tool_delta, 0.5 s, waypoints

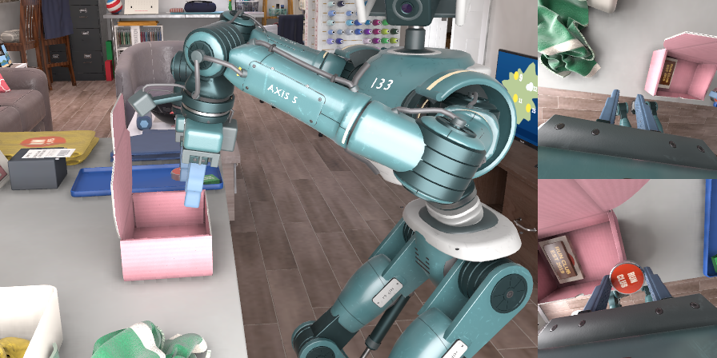R -171 367 1161, -10 100 -1, -15 -1 99, 56. L -107 282 795, -19 96 19, -9 -21 97, 28. Base. Camera 485, 0 32 95, 100 0 0

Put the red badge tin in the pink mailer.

R502425565501500500498 L500500500500500500500
